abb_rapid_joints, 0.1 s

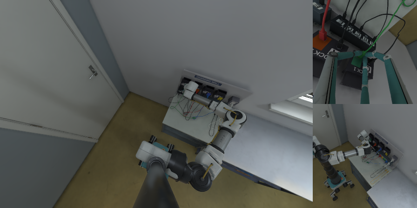R joints 94 23 -114 93 62 -52 -12, 734 -3 977, 48 14 -87, -14 99 8, 3, tips 0 -15 196, 2 3 200, -4 3 200. Torso joints 439. Base. Camera 35 19 1942, 38 18 -91, 41 -91 0
MoveAbsJ [93.8,23.1,-114.1,93.2,62.0,-52.2,-12.2], vmax, fine, tool0;
g_MoveTo 3.1;
Set_thumb [0.0,-15.4,196.4];
Set_index [2.1,3.3,199.9];
Set_middle [-3.6,2.7,200.4];
Set_torso [438.6];
Set_base [0.0,0.0,0.0];

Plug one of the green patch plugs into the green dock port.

MoveAbsJ [93.8,24.3,-114.2,96.3,59.5,-53.2,-9.7], vmax, fine, tool0;
g_MoveTo 90.1;
Set_thumb [0.0,28.9,174.8];
Set_index [-54.6,-31.1,152.0];
Set_middle [54.4,-31.6,152.4];
Set_base [0.1,-0.1,0.0];
